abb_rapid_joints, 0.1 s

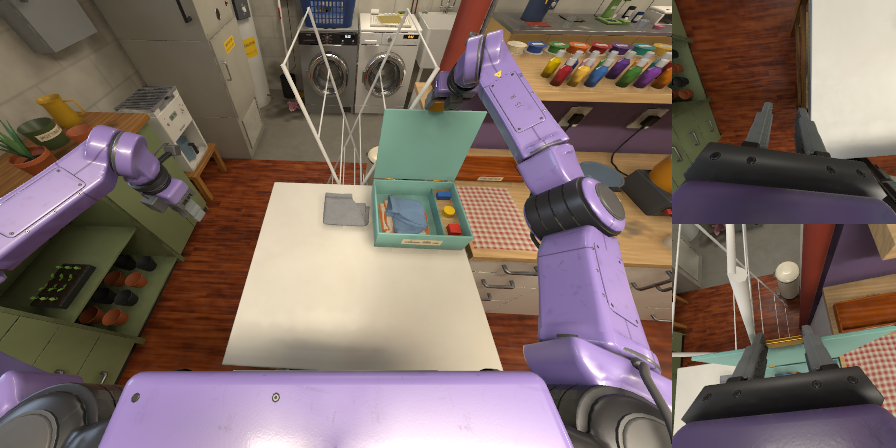R joints 90 29 115 50 35 83 -3, 786 -298 354, 66 -3 -75, -5 -100 0, 50. L joints 87 79 99 110 55 108 -22, 480 374 228, 13 -4 -99, -31 -95 0, 33. Torso joints 842. Base. Head 0 55. Camera 123 0 687, 57 0 -82, 0 -100 0
T_ROB_R: MoveAbsJ [90.2,29.4,114.7,50.3,35.2,83.1,-2.9], vmax, fine, tool0;
T_ROB_R: g_MoveTo 49.8;
T_ROB_L: MoveAbsJ [87.4,79.5,99.0,110.2,55.4,107.7,-21.9], vmax, fine, tool0;
T_ROB_L: g_MoveTo 33.1;
Set_torso [842.0];
Set_base [0.0,0.0,0.0];
Set_head [-0.1,55.0];

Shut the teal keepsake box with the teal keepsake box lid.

T_ROB_R: MoveAbsJ [89.3,32.9,114.4,56.8,34.6,84.7,-0.7], vmax, fine, tool0;
T_ROB_R: g_MoveTo 43.7;
T_ROB_L: MoveAbsJ [87.4,79.6,99.1,110.4,55.4,107.8,-21.8], vmax, fine, tool0;
Set_head [0.1,55.0];
